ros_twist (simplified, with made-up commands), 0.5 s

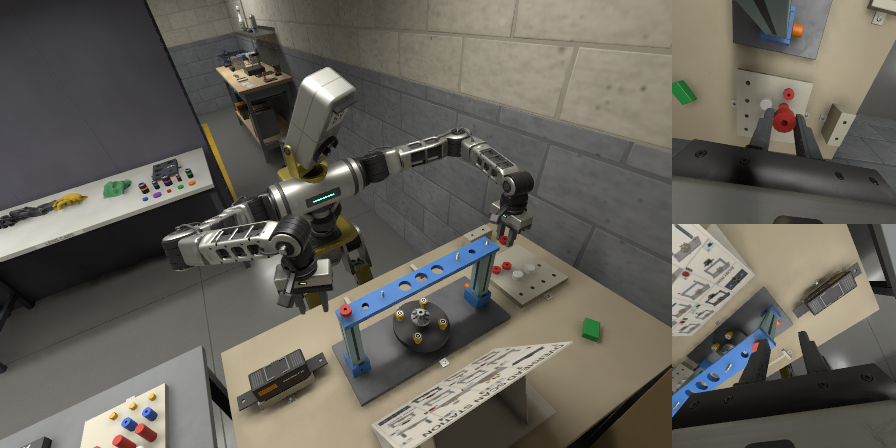R 463 -177 1129, 0 -1 -100, -41 -91 1, 40. L 412 467 957, 0 1 -100, -100 4 0, 28. Base. Camera 907 -229 1685, -75 24 -61, 41 90 -16

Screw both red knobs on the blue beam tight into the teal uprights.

right_twist: {linear: {x: -0.020, y: 0.127, z: -0.042}, angular: {x: 0.01, y: 0.01, z: 1.18}}
right_gripper: {position: 0.040}
left_twist: {linear: {x: 0.049, y: -0.164, z: 0.192}, angular: {x: 0.00, y: -0.01, z: 0.76}}
left_gripper: {position: 0.015}
cmd_vel: {linear: {x: 0.000, y: 0.000}, angular: {z: 0.000}}
